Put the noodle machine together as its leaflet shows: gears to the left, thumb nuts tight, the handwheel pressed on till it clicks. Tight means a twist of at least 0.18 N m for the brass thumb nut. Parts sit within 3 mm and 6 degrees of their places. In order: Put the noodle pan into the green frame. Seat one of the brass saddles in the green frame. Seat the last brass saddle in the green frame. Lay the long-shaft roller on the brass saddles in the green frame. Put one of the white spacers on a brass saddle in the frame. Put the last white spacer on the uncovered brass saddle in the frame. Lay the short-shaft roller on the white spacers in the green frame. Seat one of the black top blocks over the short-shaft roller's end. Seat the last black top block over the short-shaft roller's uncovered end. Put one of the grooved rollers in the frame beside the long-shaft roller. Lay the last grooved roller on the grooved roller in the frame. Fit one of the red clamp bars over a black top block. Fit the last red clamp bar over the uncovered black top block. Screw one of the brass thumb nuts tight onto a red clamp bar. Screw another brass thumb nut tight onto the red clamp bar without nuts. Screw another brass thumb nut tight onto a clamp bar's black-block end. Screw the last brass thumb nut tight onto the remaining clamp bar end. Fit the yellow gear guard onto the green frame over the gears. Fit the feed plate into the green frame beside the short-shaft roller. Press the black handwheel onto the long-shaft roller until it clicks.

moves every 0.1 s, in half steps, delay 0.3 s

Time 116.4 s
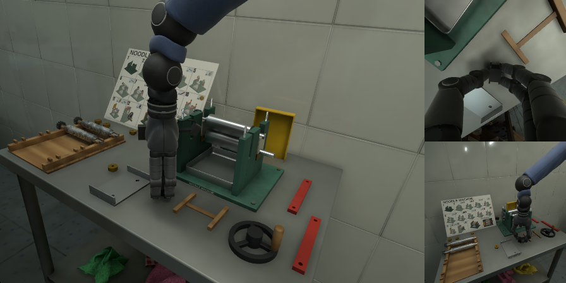C524 R478587382500600500522500403019t500479676i515520678m485519678e551436335

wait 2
R498466498
R498432498
R500404500500502500500
R504390501498508500500e521446478
R525390509498532500500
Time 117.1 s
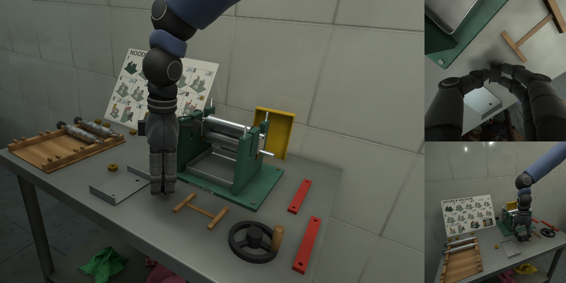C524 R478582382500600500523500403018t500479676i515520678m485519678e552434334

R547408520498558498500
R564436525498574500500
R571456531498584500500e522486460
R576466529498588498500e520490463
R573468531500588498500e517488467
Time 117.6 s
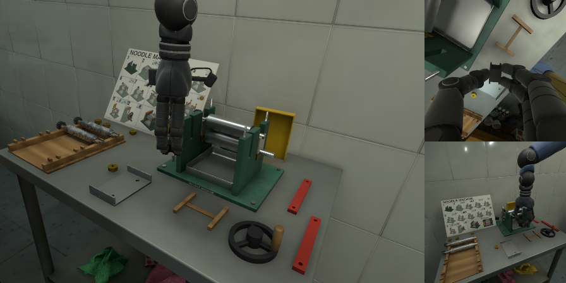C524 R485556385500600501492501400018t500479676i515520678m485519678e559422325

R572466529500586498500
R570466528500586498500
R572466529500586500500
R574468529500588500500
R571466531500588498500
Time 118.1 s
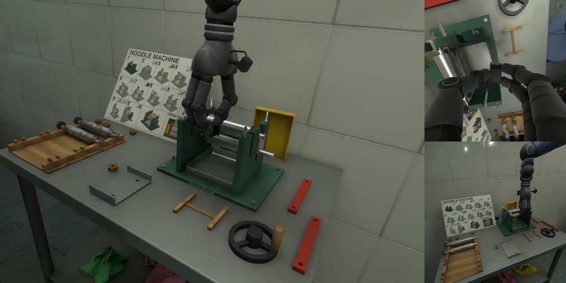C524 R506547394500600500421500438018t500479676i515520678m485519678e565418315

R572466529500586498500e505490493
R568468528500580498500
R560472524500574498500
R546486517500558500500
R529502510500536500500
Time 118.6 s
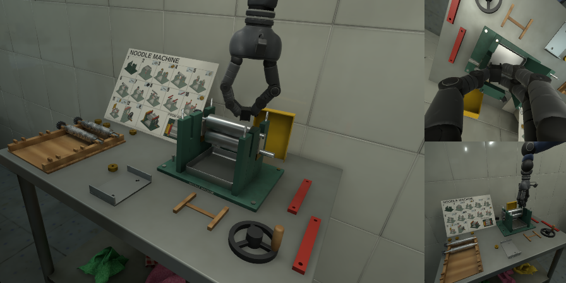C524 R524540401500600501400500508018t500479676i515520678m485519678e568417309

R513520505500518498500
R502534500
R496524497
R496506497
hold
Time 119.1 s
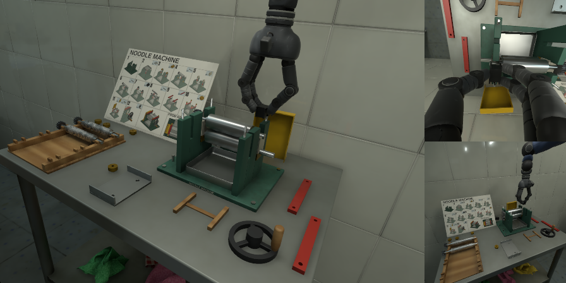C524 R536541406500600500415500552018t500479676i515520678m485519678e568418308

hold
R496498497502498500500
R496504499502496502500
R498508500502494502500
R498508500502494500500
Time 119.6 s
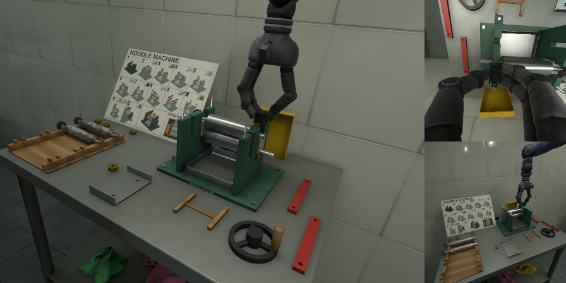C524 R536543406500600501415500552018t500479676i515520678m485519678e567419309

R496506497
R496506497
R496506497e496498507
R498506498
R498506500
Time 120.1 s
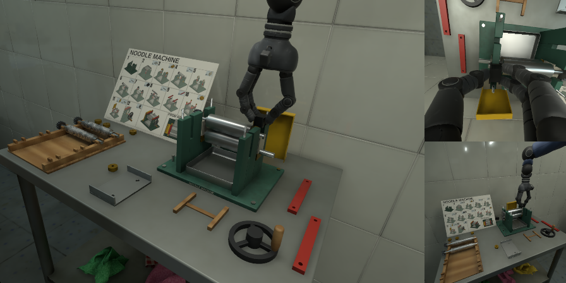C524 R536546406499600502413498549018t500479676i515520678m485519678e568420308

R498508498
R498504498
R498502498
hold
hold
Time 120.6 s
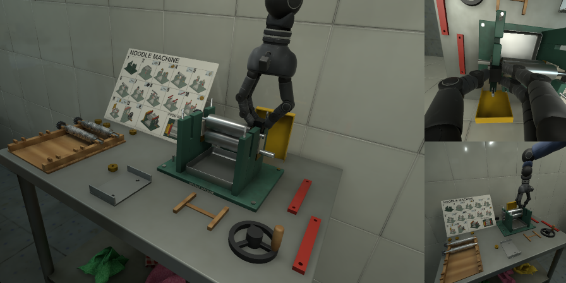C524 R536549406499600502413499549018t500479676i515520678m485519678e567420309

Rt500516494i500487496
Rt500508497i500494498m500493498
Rt500499500i500501500m500501500
Rt500498500i500502500m500502500
Rt500498500i500503500m500503500
Rt500497500i500503500m500503500
Rt500496500i500504500m500505500
hold
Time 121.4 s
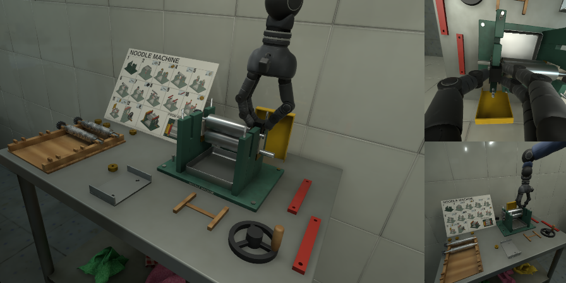C524 R536549406499600502413498549022t500477677i515522678m485521678e567420309

hold
Rt500499500
hold
hold
hold
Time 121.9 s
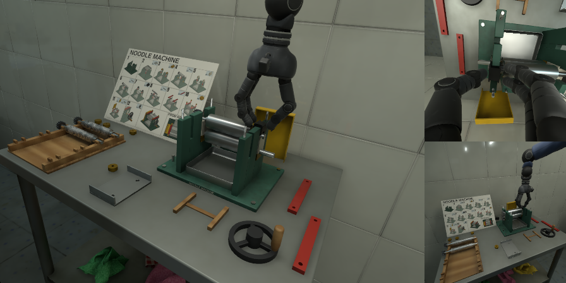C524 R536549406499600502413498549032t500472677i515527678m485527678e567420309

hold
hold
R496500499
R494502499
R494500499
R498496498
hold
R498498498
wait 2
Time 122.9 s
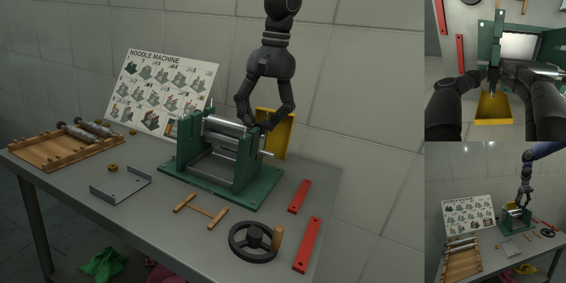C524 R535549406499600502413498549031t500472677i515526678m485526678e567421310

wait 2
R496498499
hold
R494498501
hold
R494498499i500502501
R494498499m500501500
hold
R496498501
